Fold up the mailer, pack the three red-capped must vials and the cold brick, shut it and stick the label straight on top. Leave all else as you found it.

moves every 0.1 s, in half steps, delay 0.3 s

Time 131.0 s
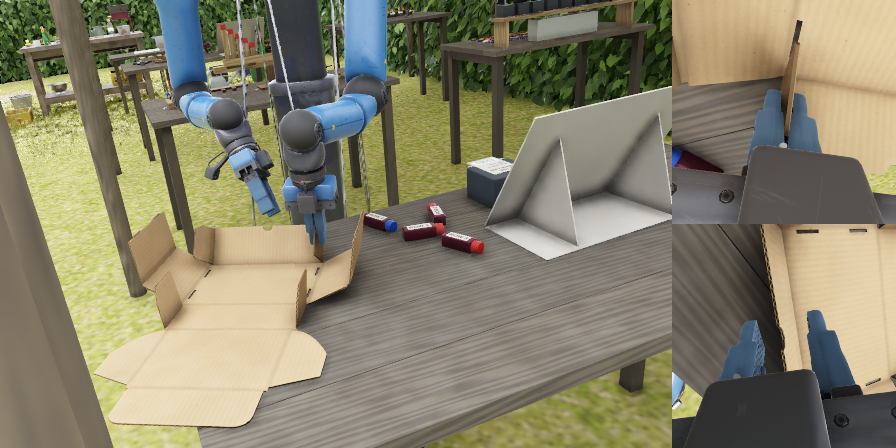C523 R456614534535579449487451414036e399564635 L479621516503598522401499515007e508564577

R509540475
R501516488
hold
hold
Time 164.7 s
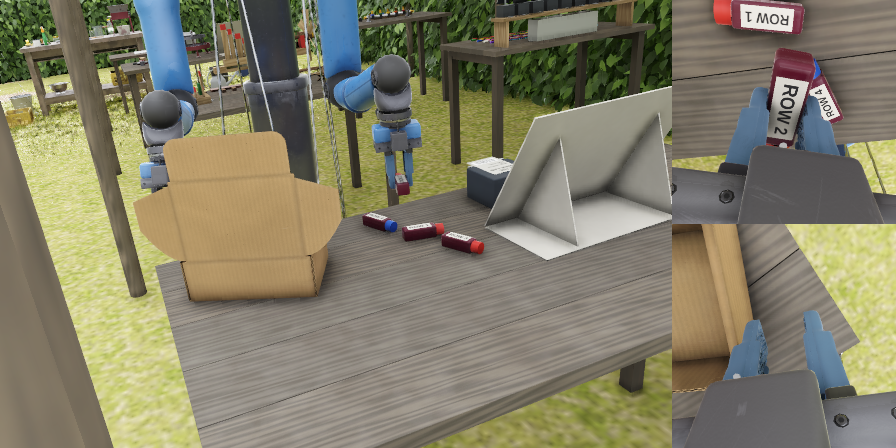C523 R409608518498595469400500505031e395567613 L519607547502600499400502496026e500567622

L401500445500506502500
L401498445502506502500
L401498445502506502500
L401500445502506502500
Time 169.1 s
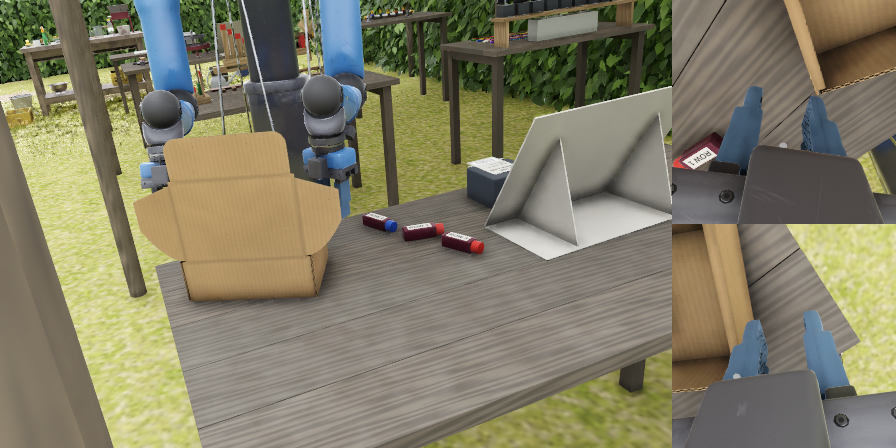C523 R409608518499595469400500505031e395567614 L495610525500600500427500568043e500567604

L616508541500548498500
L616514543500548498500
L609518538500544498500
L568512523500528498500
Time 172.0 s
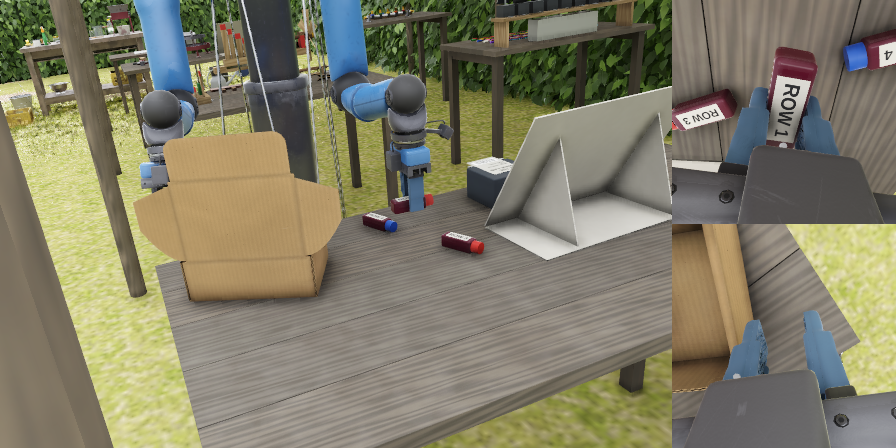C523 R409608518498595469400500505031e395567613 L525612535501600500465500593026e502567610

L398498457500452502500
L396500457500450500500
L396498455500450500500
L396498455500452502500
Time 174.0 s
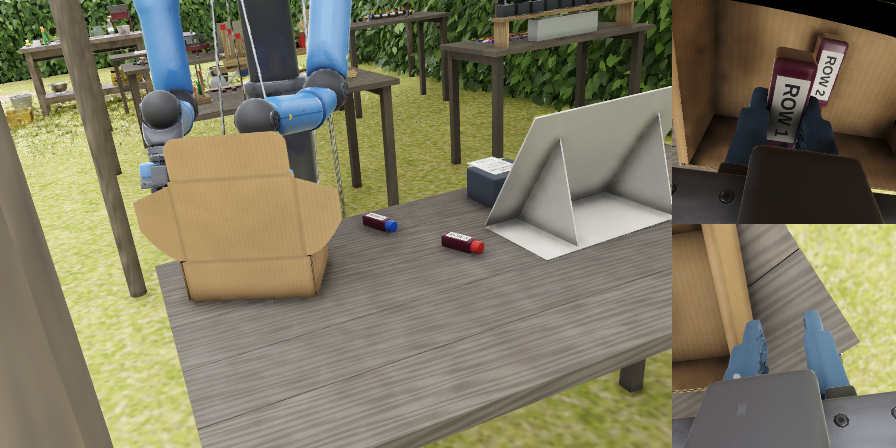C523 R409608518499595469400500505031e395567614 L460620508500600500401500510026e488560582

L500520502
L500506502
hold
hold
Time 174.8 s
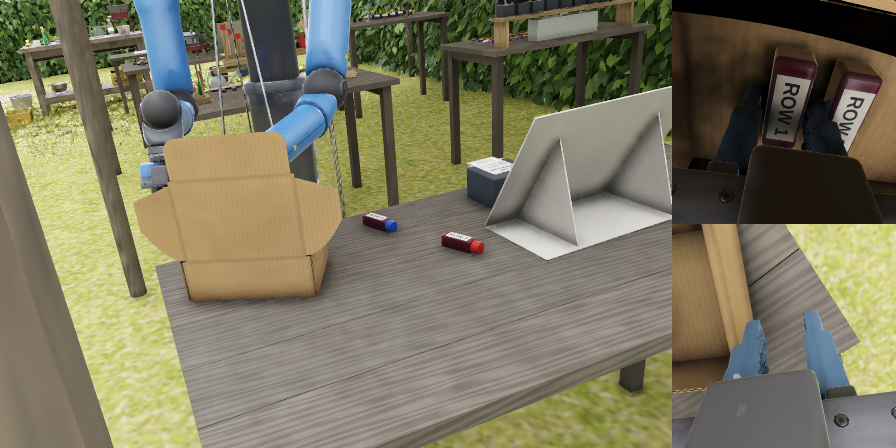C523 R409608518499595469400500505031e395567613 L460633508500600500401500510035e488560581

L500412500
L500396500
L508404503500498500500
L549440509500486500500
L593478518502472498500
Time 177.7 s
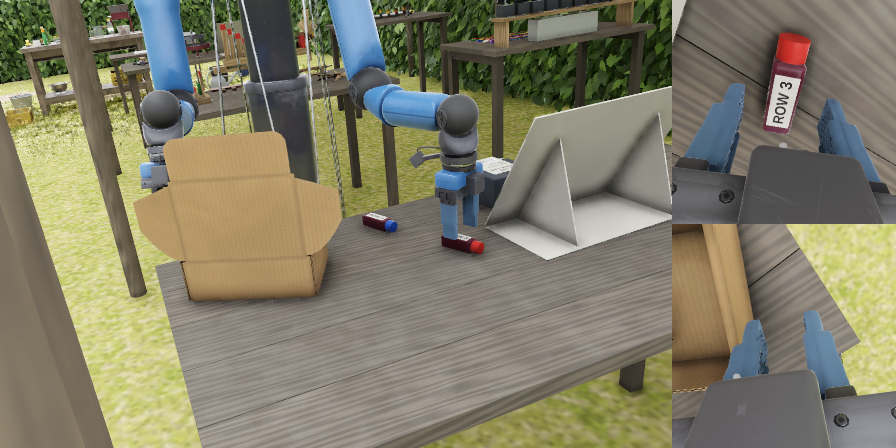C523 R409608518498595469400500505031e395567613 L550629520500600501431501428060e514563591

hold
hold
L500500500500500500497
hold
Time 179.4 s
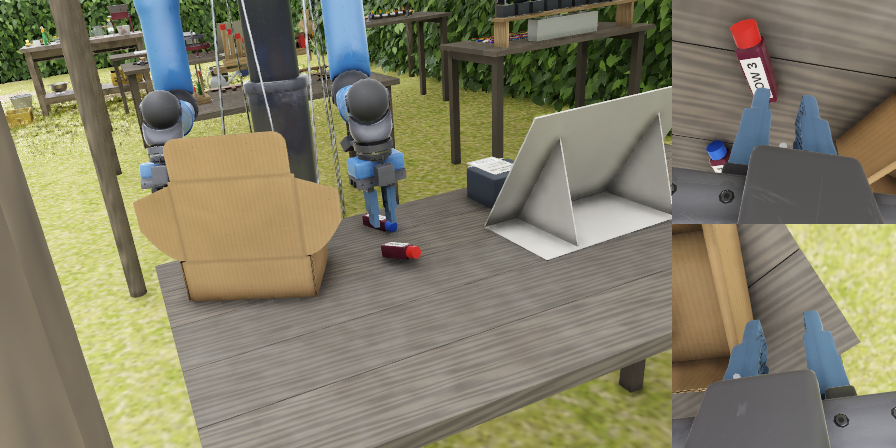C523 R409608518498595469400500505031e395567613 L505611510504600500404504472023e501563589

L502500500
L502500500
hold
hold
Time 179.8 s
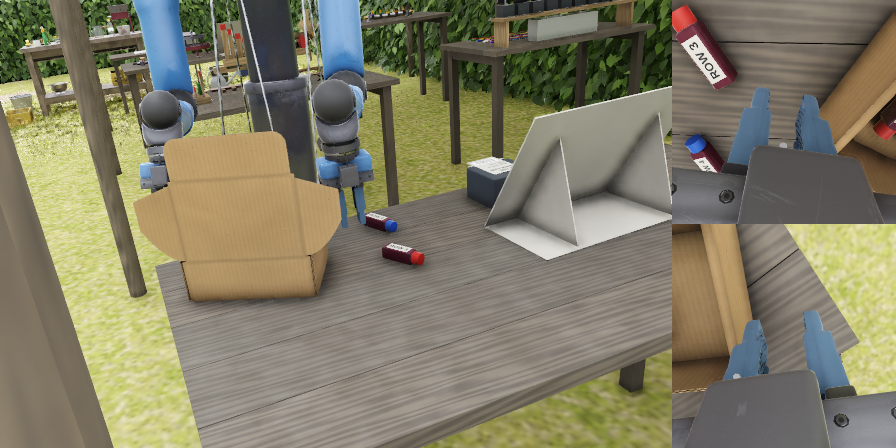C523 R409608518499595469400500505031e395567613 L498610509505600501402505480023e499563588

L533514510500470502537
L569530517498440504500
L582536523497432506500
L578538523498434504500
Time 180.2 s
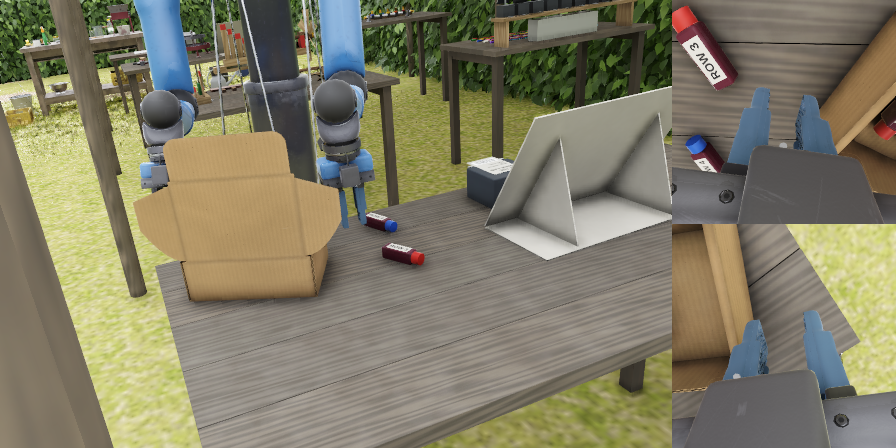C523 R409608518499595469400500505031e395567614 L500611510504600501404504471023e500563588

L559558516498448502500
L537576510498466502463
L518570504500484500500
L504552500
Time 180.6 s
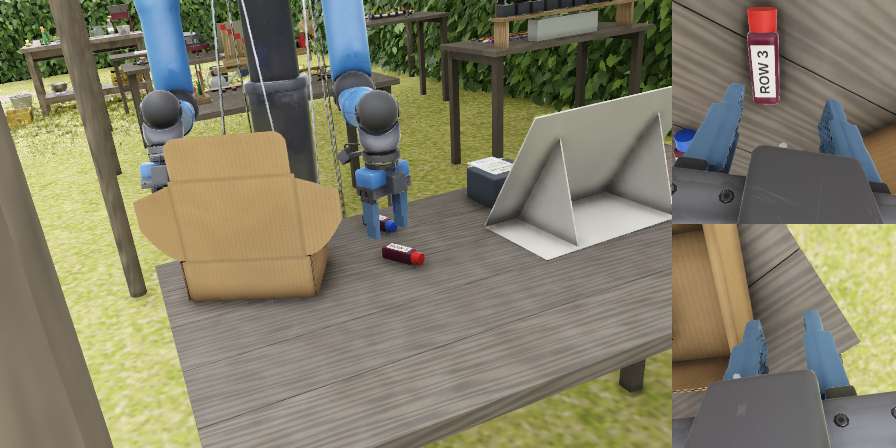C523 R409608518498595469400500505031e395567613 L517622514500600500428500431060e504564593

L500528500
hold
hold
hold
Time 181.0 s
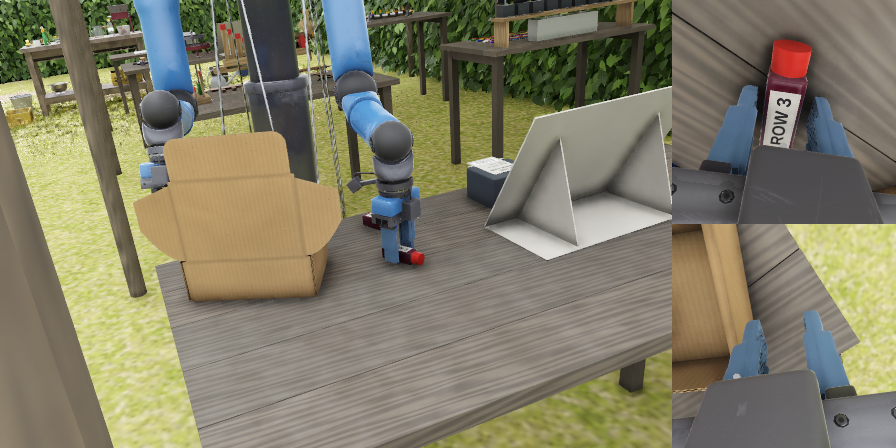C523 R409608518499595469400500505031e395567613 L519633514500600501433501426026e505564592

L500500500500500500497
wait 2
L496456500500504500500
L490412499500508500500
L478396498500520498500
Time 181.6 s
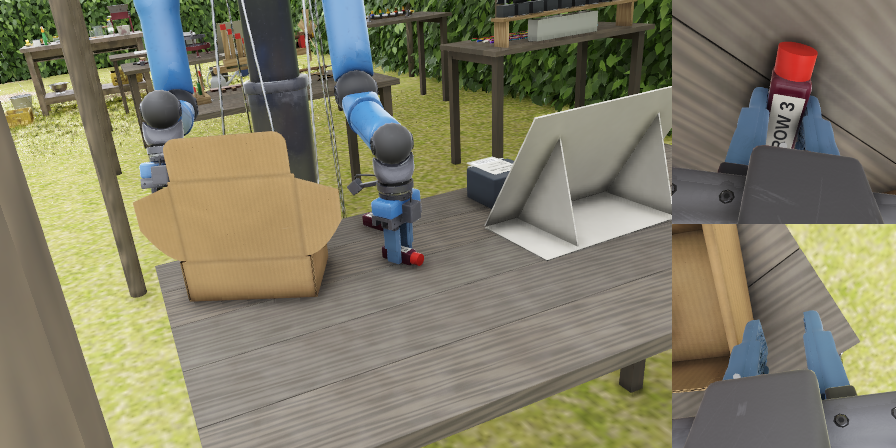C523 R409608518499595469400500505031e395567613 L519633515500600500433500426026e505564592

L462404496500534498500
L439426489500546498500
L417450485502552496500
L403474484502552496500
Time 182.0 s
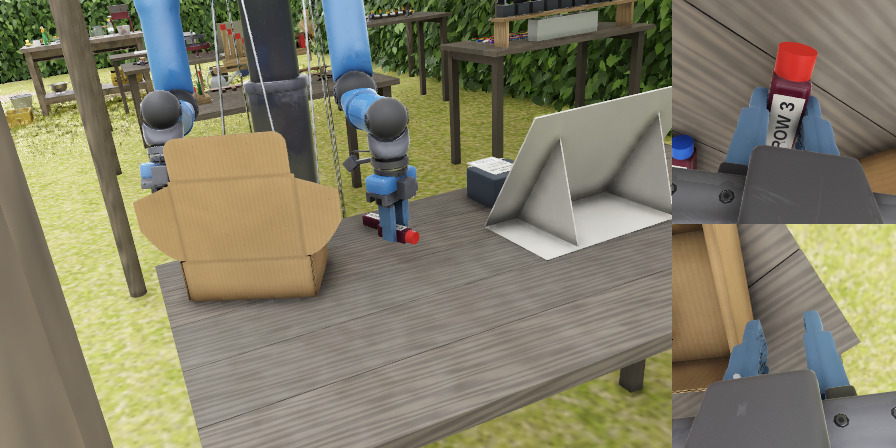C523 R409608518498595469400500505031e395567613 L515616514501600500425501434026e504565593

L399490483502550498500
L399498485502548498500
L399500485500548498500
L399500483500548498500
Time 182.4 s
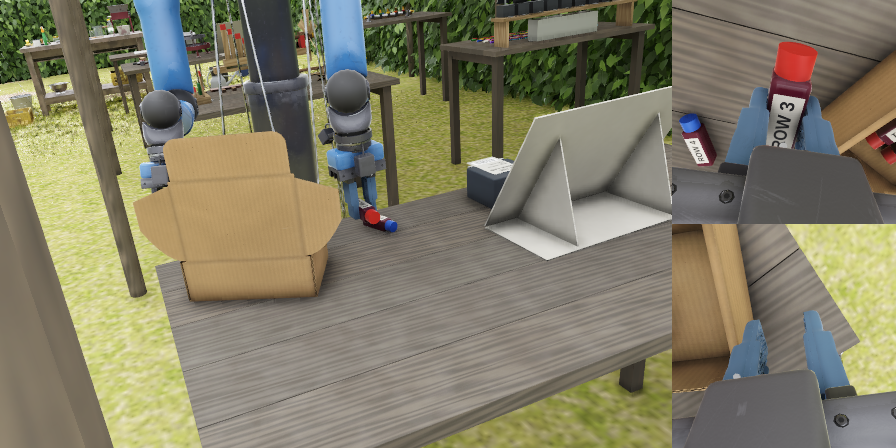C523 R409608518498595469400500505031e395567613 L497607511504600500406504466026e498563589

L405498484502546498500
L441498492502528498500
L480500498500508500500
hold
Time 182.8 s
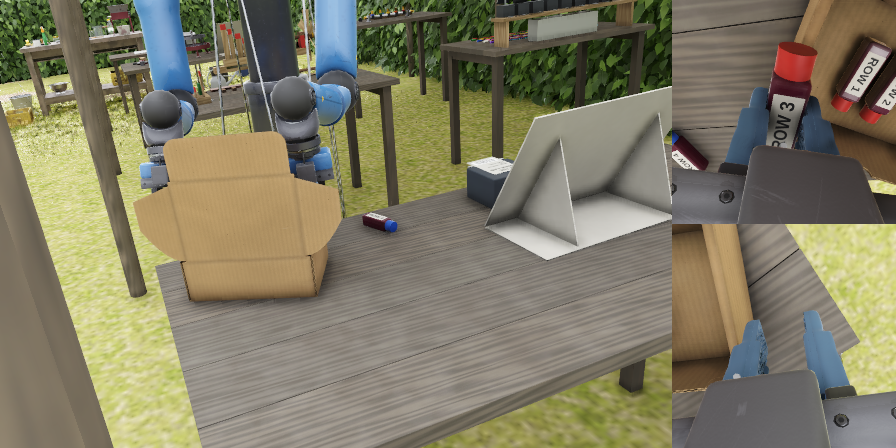C523 R409608518498595469400500505031e395567613 L475607507506600500400506502026e491561583

hold
L502498500
hold
hold
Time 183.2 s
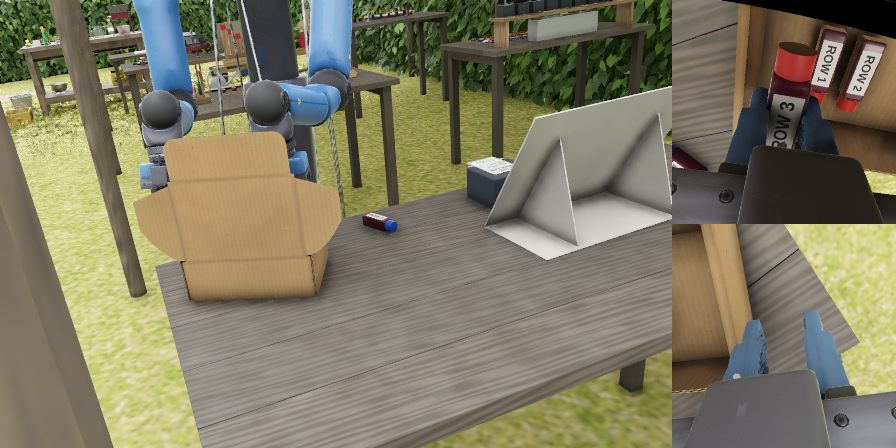C523 R409608518499595469400500505031e395567613 L470607507507600500401507510026e490560582

L500498498
hold
hold
hold
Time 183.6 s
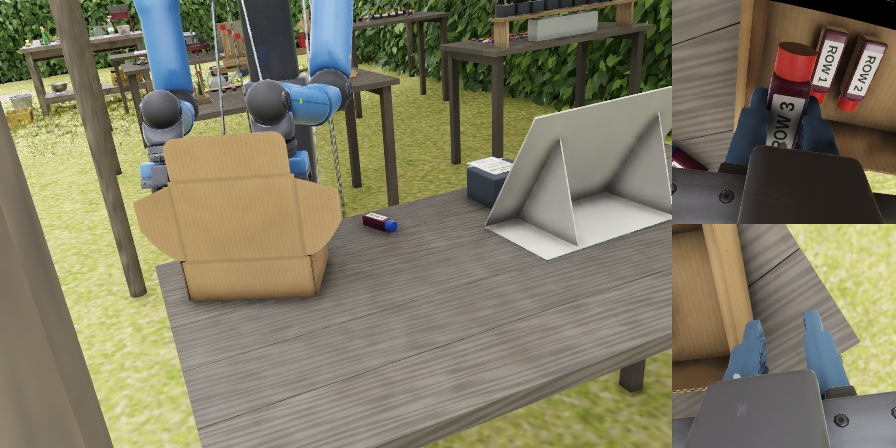C523 R409608518499595469400500505031e395567613 L470607507506600500401506510026e490560582

L500546500
L498592500
L500600502
L500584502
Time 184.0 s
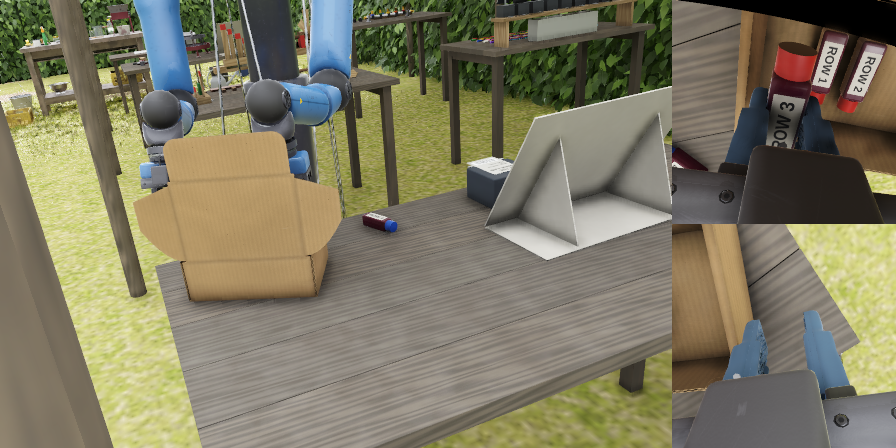C523 R409608518498595469400500505031e395567613 L470608506506600499401506510026e490560582

L500562502
L500538502498502500508
L500518500
L500506502500500500500
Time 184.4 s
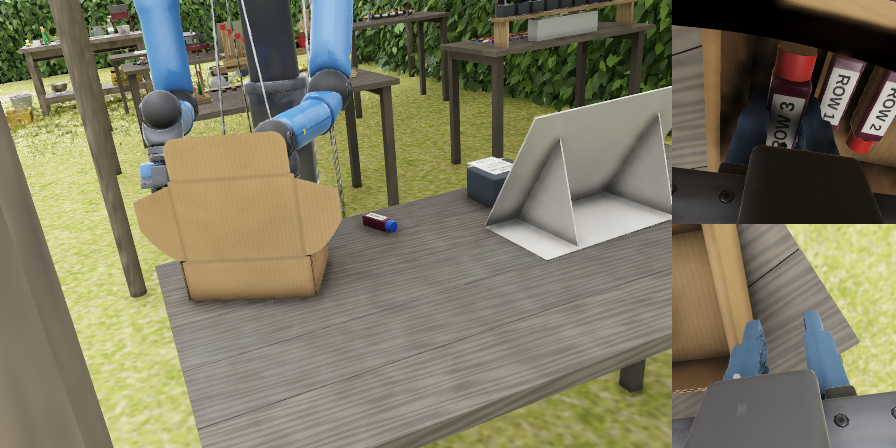C523 R409608518499595469400500505031e395567613 L470628506507600500401506510026e490560582

hold
hold
hold
hold
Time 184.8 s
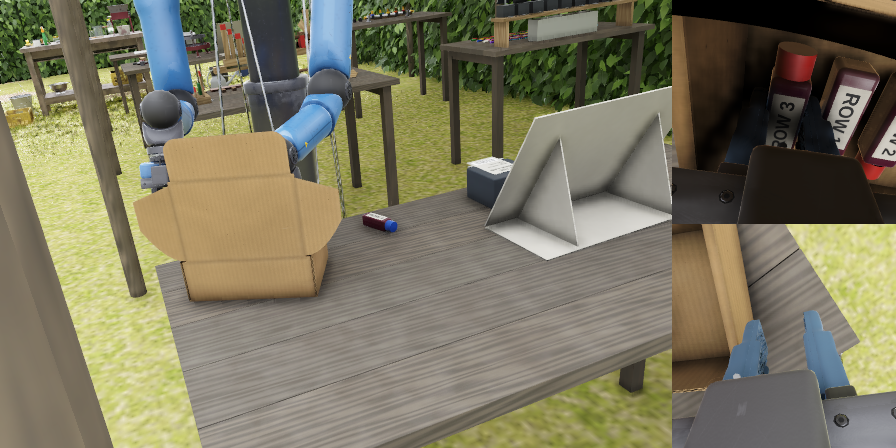C523 R409608518499595469400500505031e395567613 L470632507507600499401507511034e490560582

hold
L500456500
L500412500
L500396500
L507404507
L541440529
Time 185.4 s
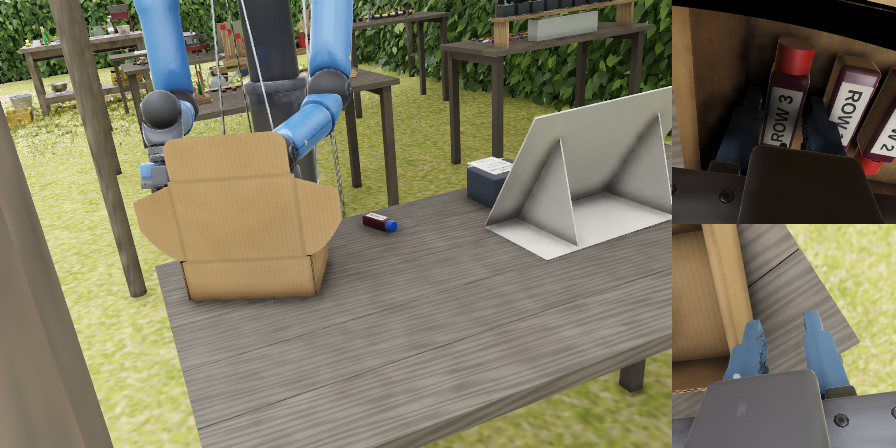C523 R409608518499595469400500505031e395567613 L470625506506600499401506511034e490561583

L581480553502500502500
L600498565
L601500567
L601500567500502500500
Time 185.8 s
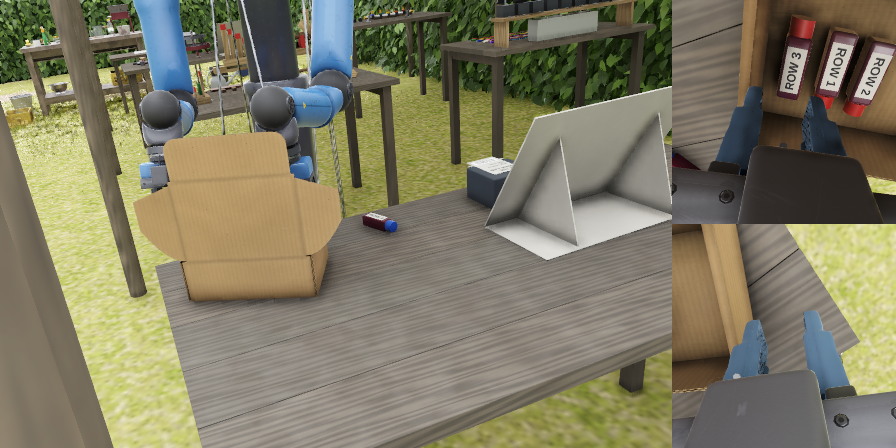C523 R409608518499595469400500505031e395567613 L476609510506600499401506511034e494563589

L600500565
L598502563
L598502565
L600500565502502500500
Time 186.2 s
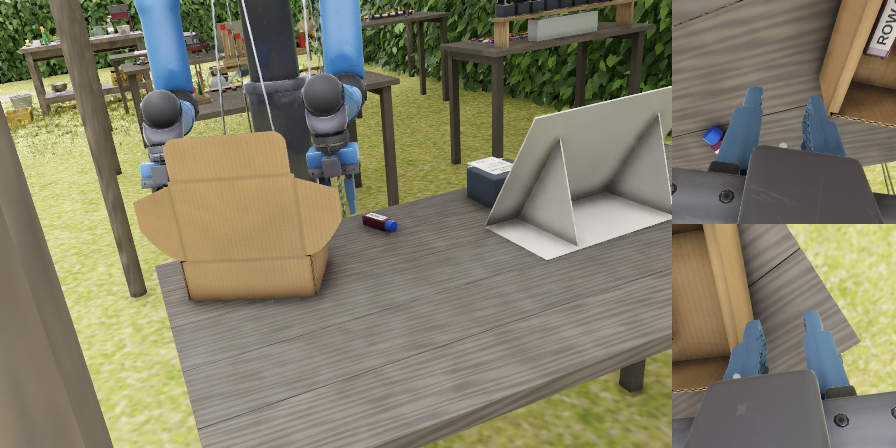C523 R409608518499595469400500505031e395567613 L498609525504600499401504512034e500567605

L602500565502502500540
L602500565500500500540
L600500565500500500540
L600500565502502498540
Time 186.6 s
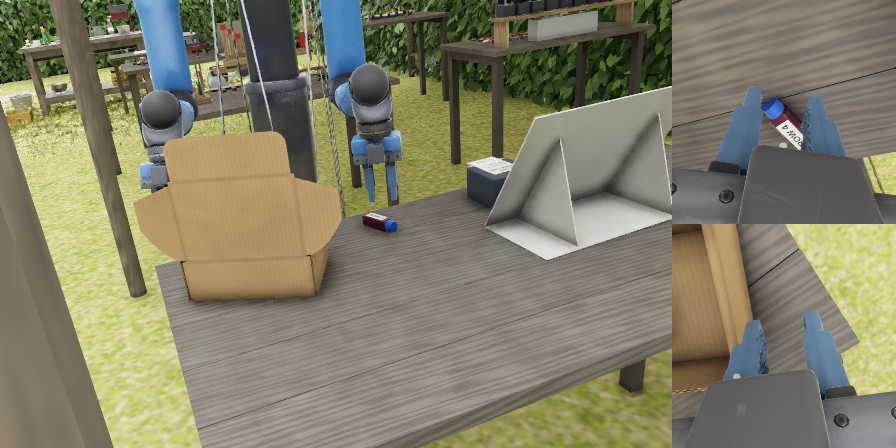C523 R409608518499595469400500505031e395567613 L519609539503600499401503513034e501568616

L600500563502502498540
L600500565500500500534
L602500565
L602500565502500498500
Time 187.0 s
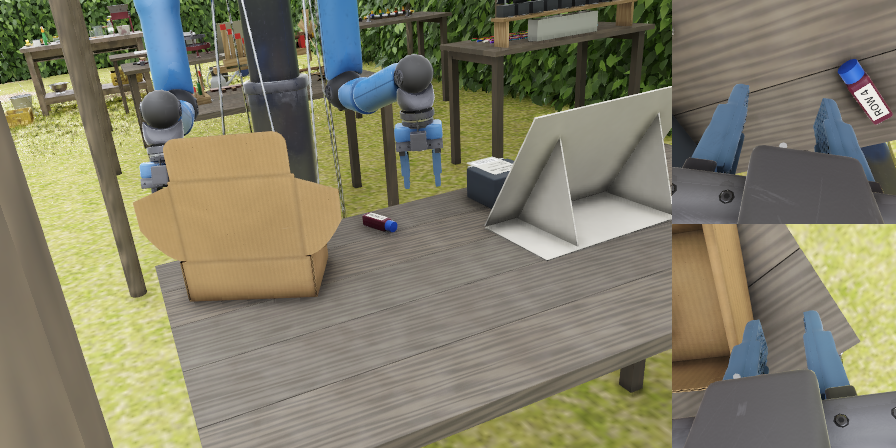C523 R409608518499595469400500505031e395567614 L541609553503600499401503513068e498567620

L602500565502502498500
L602500565502502500500
L602500563
L602500563
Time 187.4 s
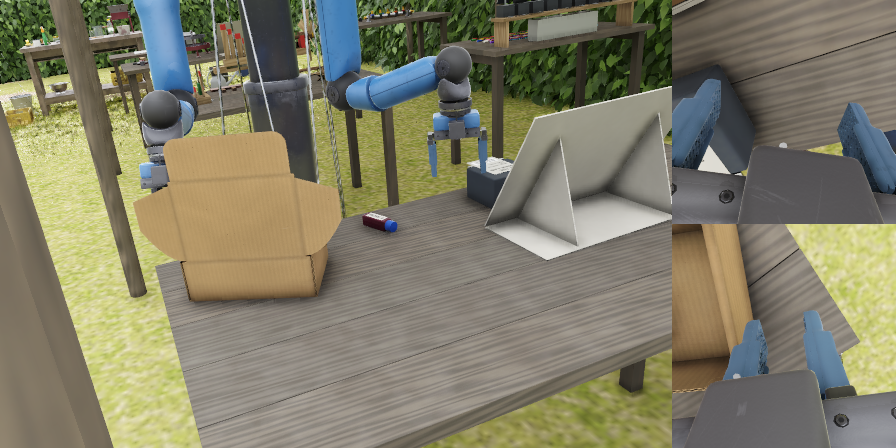C523 R409608518499595469400500505031e395567613 L562609567502600499401502514094e501568616

L602500565
L602502565502502500500
L602504565
L602508565
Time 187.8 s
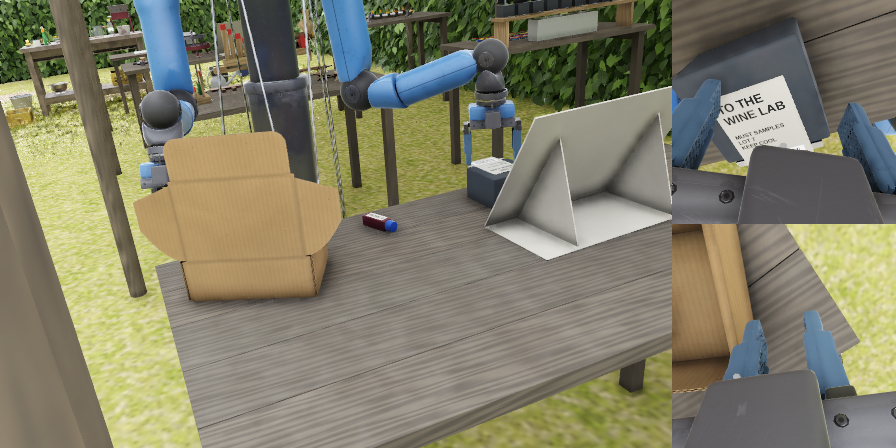C523 R409608518499595469400500505031e395567614 L584609581501600499401501514094e513567611

L600510565500500500500
L600512565
L594514560
L560508537
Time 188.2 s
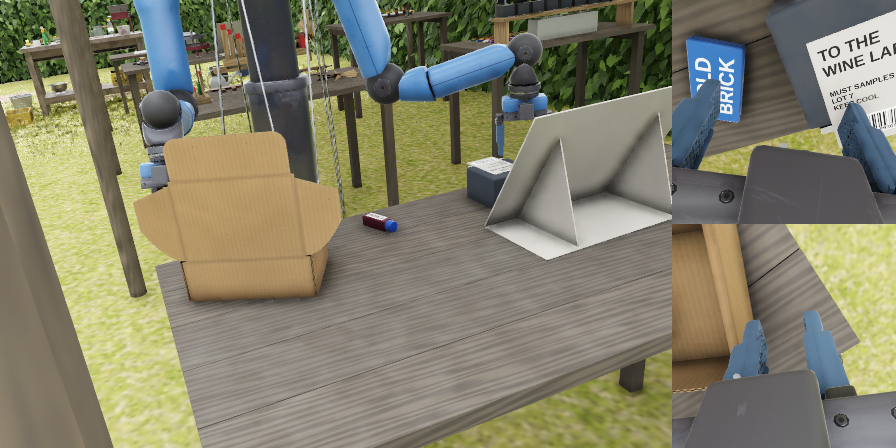C523 R409608518499595469400500505031e395567614 L605611595500600500401500515094e530563611

hold
L502498500
hold
L498504496
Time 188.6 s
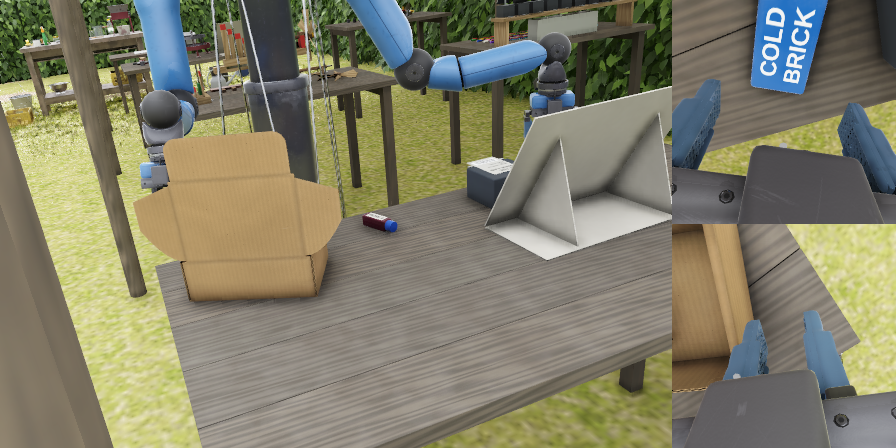C523 R409608518498595469400500505031e395567614 L621613605500600499401500515094e541558612

L499532476502502500500
L497562457
L496574461
L496568477500500500463
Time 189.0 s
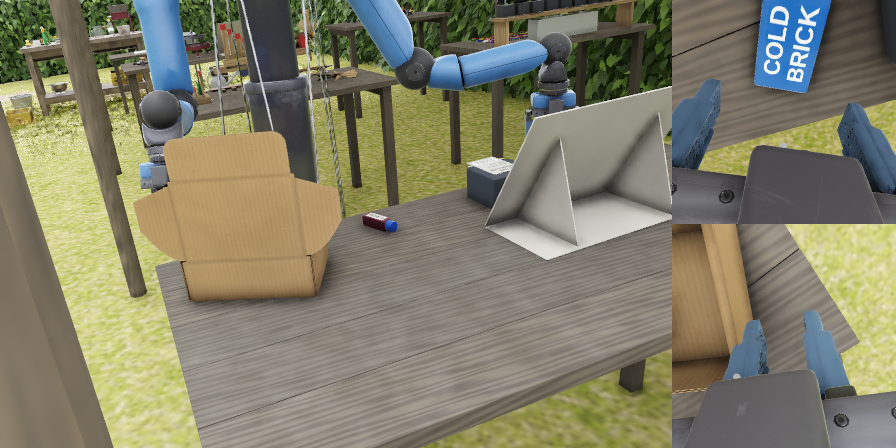C523 R409608518499595469400500505031e395567613 L621614604501600500401501515094e541558611

L497554490
L498538498
L500520502
hold
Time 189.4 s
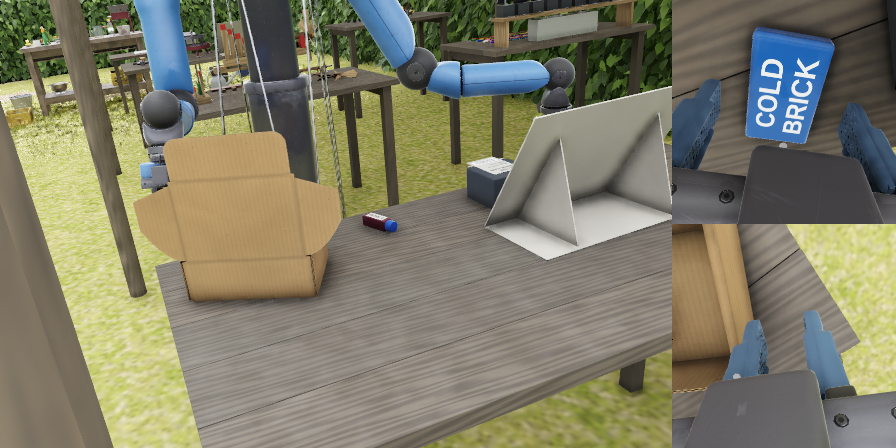C523 R409608518498595469400500505031e395567613 L620629597500600501401500516094e543557609

hold
hold
hold
hold
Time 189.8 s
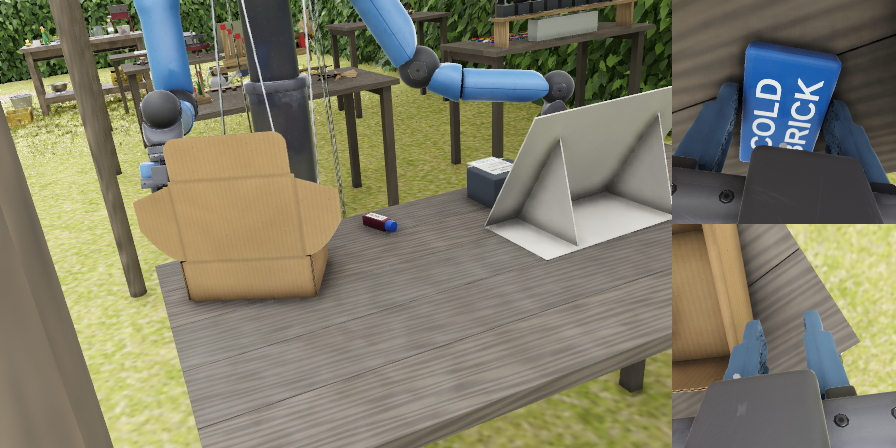C523 R409608518499595469400500505031e395567613 L620633597500600500401500516060e543557609

R466500502 L500448500500500500496
R431500505 L496398498
R419500507 L479382492
R425500506 L458392481
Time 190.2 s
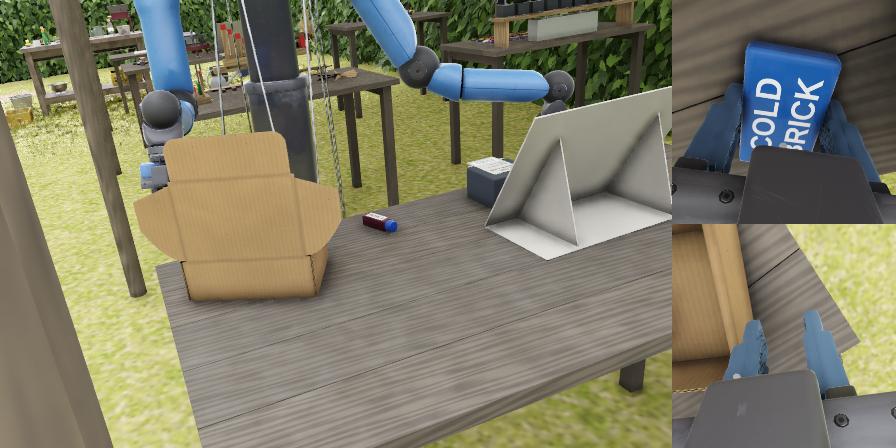C523 R406608518498595469400500505031e395567614 L620629597500600500401500516060e542557609

R453500503 L429426468
R484500500 L406462456
L393488448500498502500
L389498448
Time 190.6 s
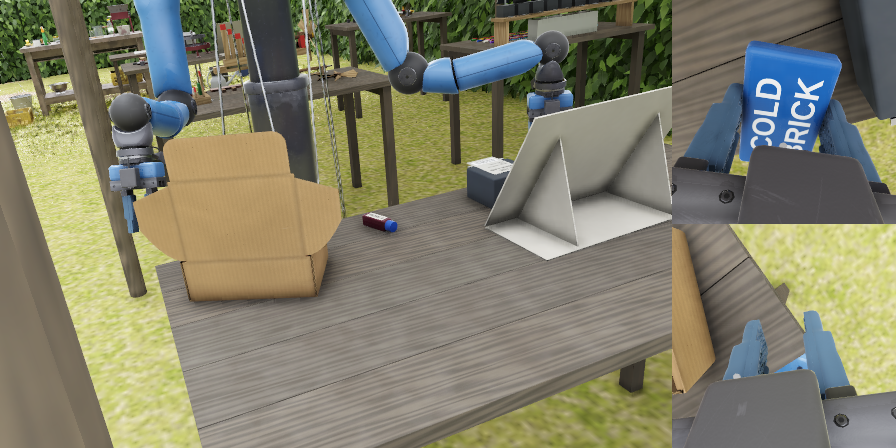C523 R392608519499595469400501505031e393567616 L611608593501600500401501516060e534561609

L389500450498500500500
L389500450498500498500
L389500448496498498500
L389502448496498498500
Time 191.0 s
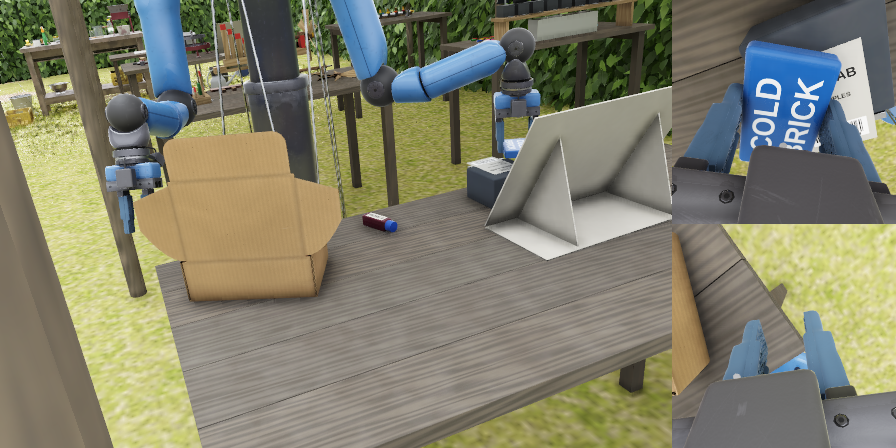C523 R392608519498595469400500505031e393567616 L588606582501600500401501515060e515566610

L389502448
L389502448500500504500
L387500448
L389500448
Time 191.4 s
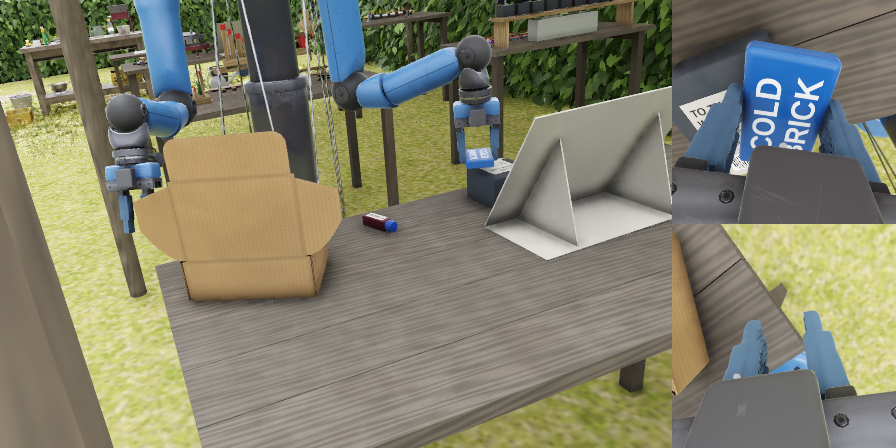C523 R391608519498595469400500505031e393567616 L564606571503600499401504514060e499568617

L389502450
L387502450498498504500
L387500448
L389500448
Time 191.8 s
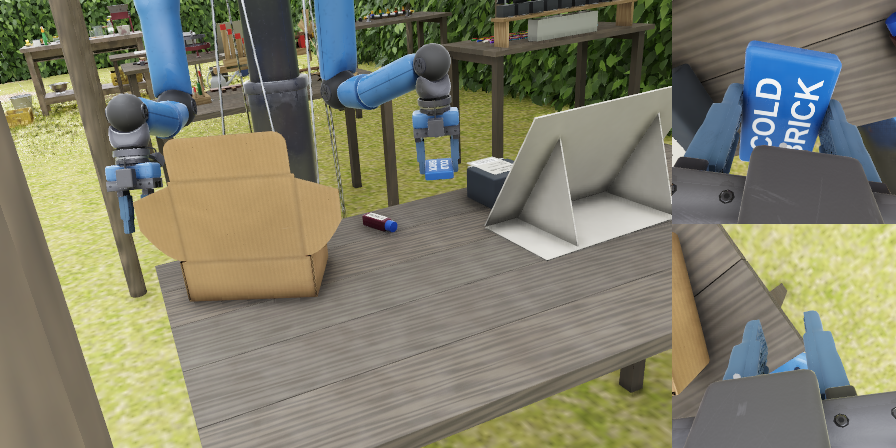C523 R391608519498595469400500505031e393567616 L540607559502600499401502514060e495567624

L389500448
L389502448
L387502448500498504500
L387500448
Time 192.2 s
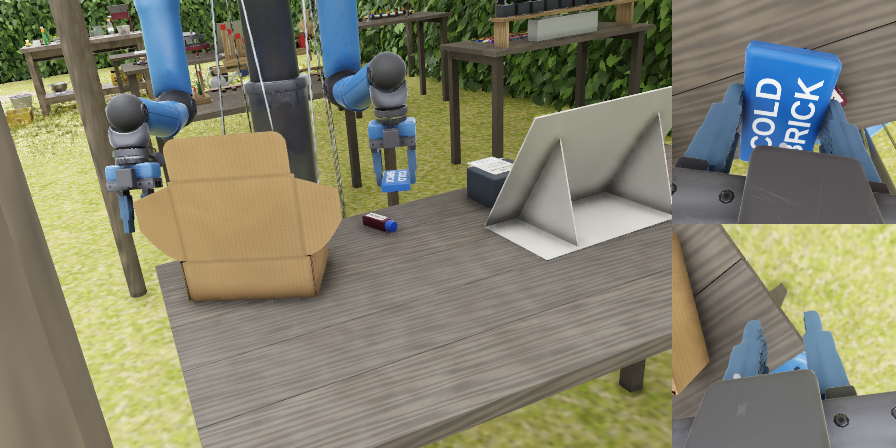C523 R391608519498595469400500505031e393567616 L516607548501600499401502513060e499567625

L387498448
L389500448
L389500450502500502500
L389500450504498500500
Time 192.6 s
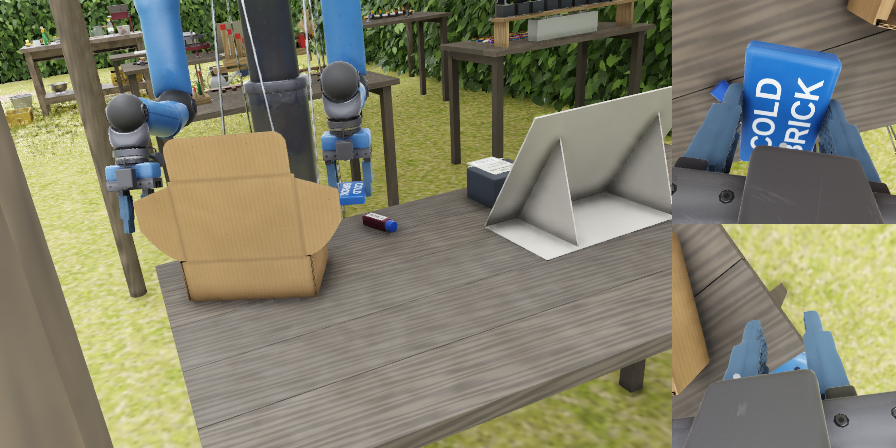C523 R391608519498595469400500505031e393567616 L492607537501600499401501512060e501568615

L387500448
L387500448
L387498448
L387498448
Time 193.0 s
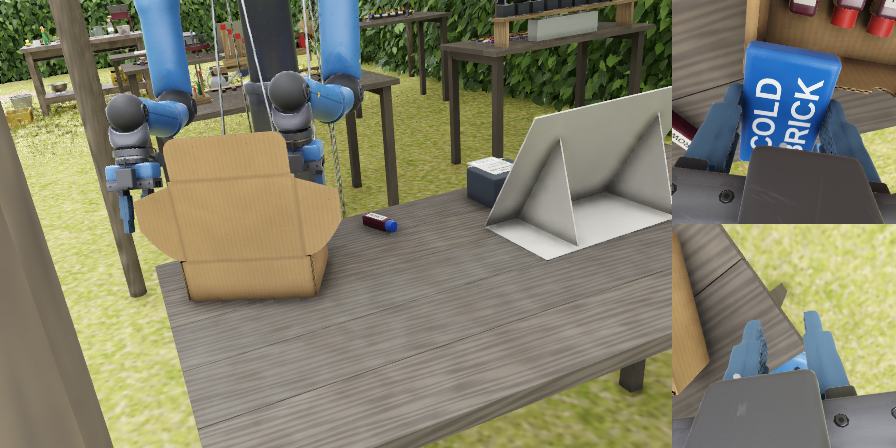C523 R391608519498595469400500505031e393567616 L468608526501600501401501512060e494566599

L389498448
L394498452500498502500
L435498471
L475498489
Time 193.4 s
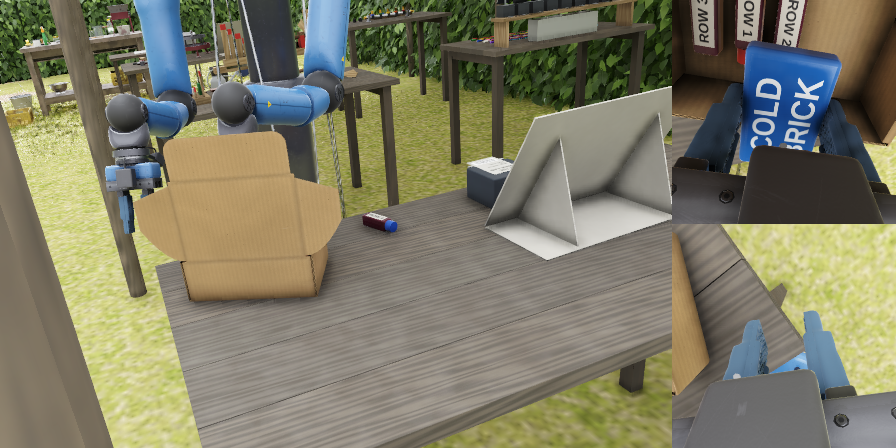C523 R391608519498595469400500505031e393567616 L444608515501600501401501512060e482559583

hold
hold
hold
hold
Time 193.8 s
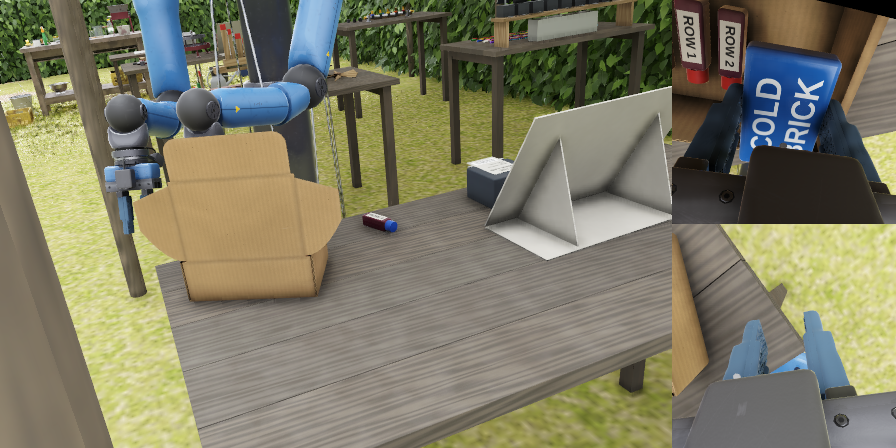C523 R391608519499595469400500505031e393567616 L435608511500600501401500511060e477556578

L500546500
L500592500
L502600502
L502582500
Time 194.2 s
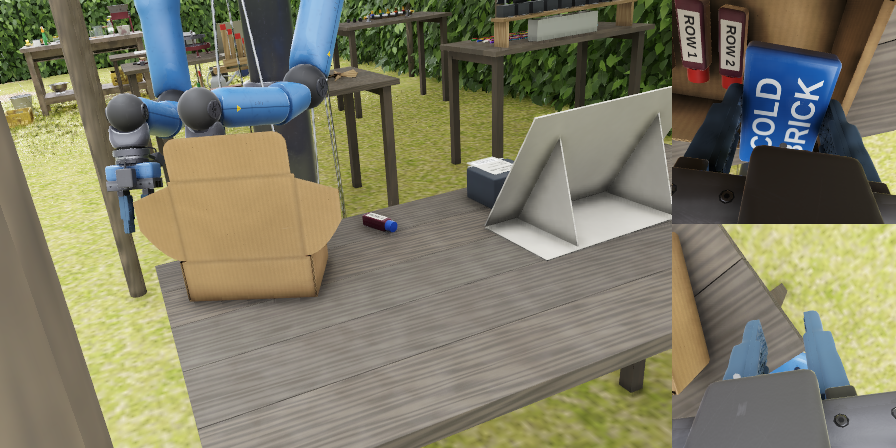C523 R391608519499595469400500505031e393567616 L435612511500600501401500511060e477556578

L502560500
L500540500498502500510
L498520500498502500508
hold
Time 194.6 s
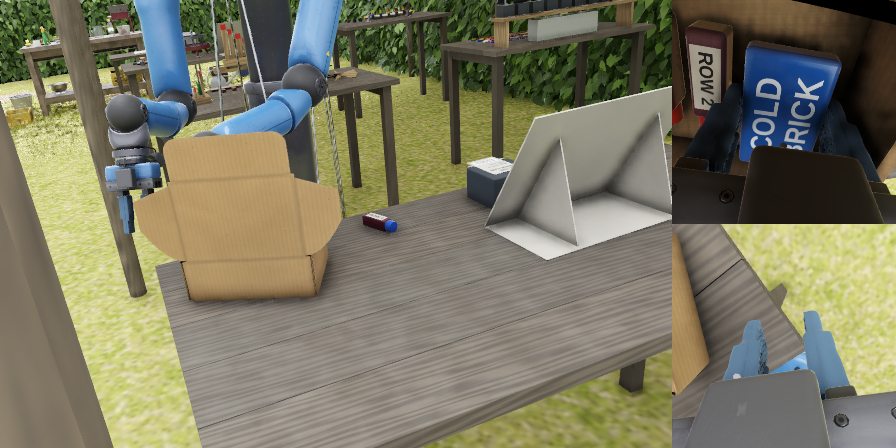C523 R391608519498595469400500505031e393567616 L436630511500600501401500511060e477555577

hold
hold
hold
hold
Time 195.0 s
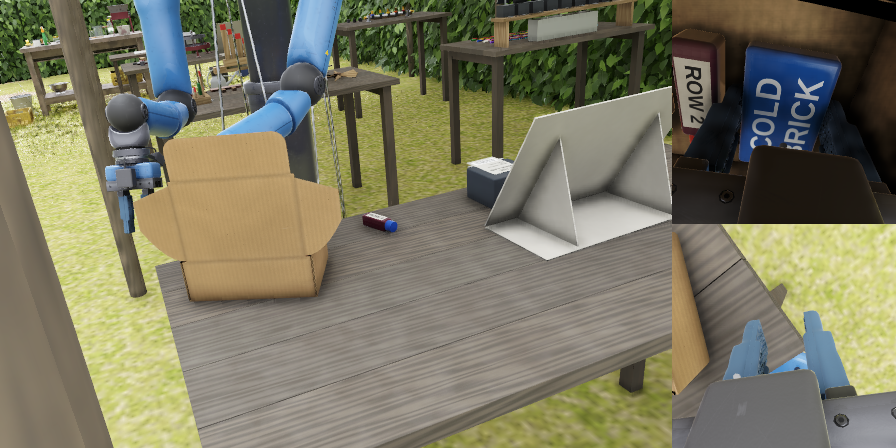C523 R391608519499595469400500505031e393567616 L435633511500600500401500512068e476555576

hold
R513472487512520481509 L500456502
R529446475524540462500 L500412500
R533434469527546455500 L500396498
R533436469527546455500 L508400499500502502468
